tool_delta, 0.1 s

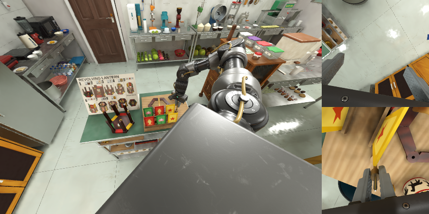R 131 642 539, 0 100 0, -76 0 65, 14. L -595 245 -105, 0 100 0, -65 0 -76, 110. Base. Head -49 51. Camera 744, 0 78 63, 100 0 0

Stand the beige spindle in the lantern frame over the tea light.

R502505463500500500486 L501500500 B500500500
